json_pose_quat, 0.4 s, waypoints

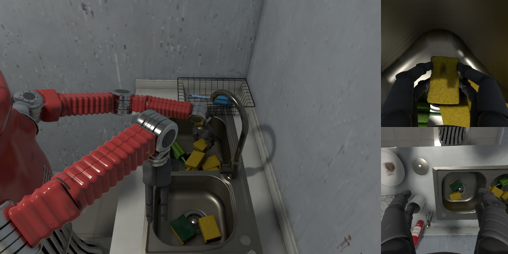R 514 -102 1131, 0 0 -100, 0 100 0, 126, tips 18 -74 147, 18 74 147, -18 74 147, -18 -74 147. L 713 422 772, 23 18 -96, 72 -70 4, 37, tips 18 27 147, 18 -26 147, -18 -28 147, -18 28 147. Camera 549 -532 1796, 6 72 -69, 100 -4 5
{"right": {"position": [0.514, -0.102, 1.131], "rotation": [0.001, 0.000, -1.000, 0.000], "gripper": 0.126, "thumb": [0.018, -0.074, 0.147], "index": [0.018, 0.074, 0.147], "middle": [-0.018, 0.074, 0.147], "ring": [-0.018, -0.074, 0.147]}, "left": {"position": [0.713, 0.422, 0.772], "rotation": [0.037, -0.909, -0.388, -0.144], "gripper": 0.037, "thumb": [0.018, 0.027, 0.147], "index": [0.018, -0.026, 0.147], "middle": [-0.018, -0.028, 0.147], "ring": [-0.018, 0.028, 0.147]}}

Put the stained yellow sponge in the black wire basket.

{"right": {"position": [0.513, -0.101, 1.131], "rotation": [0.001, 0.000, -1.000, 0.001]}, "left": {"position": [0.723, 0.383, 0.868], "rotation": [-0.002, -0.891, -0.370, -0.264], "gripper": 0.024, "thumb": [0.018, 0.024, 0.146], "index": [0.018, -0.021, 0.146], "middle": [-0.018, -0.022, 0.146], "ring": [-0.018, 0.023, 0.146]}}
